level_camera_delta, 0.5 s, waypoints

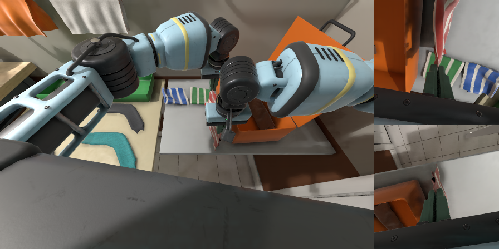R 114 369 216, 7 100 5, -100 7 -3, 2. L 112 370 430, 5 99 12, -100 6 -2, 2. Base. Head 9 57. Camera 1301, 0 84 54, 100 0 0

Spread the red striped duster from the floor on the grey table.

R507502501500500495498 L507503501500500495498 E500500
